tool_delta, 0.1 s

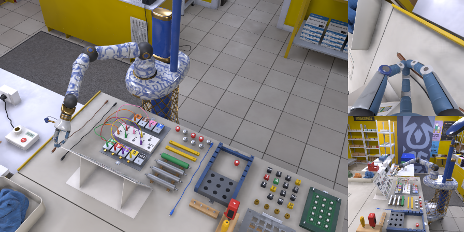R -586 1477 1163, -30 74 -60, 33 67 66, 0, tips 0 -5 147, 6 4 148, -7 4 148. Base. Camera 2382, 3 72 69, 100 -4 0

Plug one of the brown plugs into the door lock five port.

R498472465499501501506t500513492i482490488m517490489 B500500500
